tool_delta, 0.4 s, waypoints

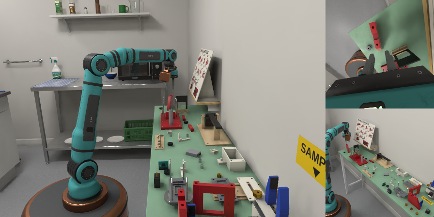R 43 333 1770, 0 100 -1, 97 0 -24, 30. Camera 490, -1 26 96, 100 3 0

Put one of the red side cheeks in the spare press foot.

R530493532500501502500
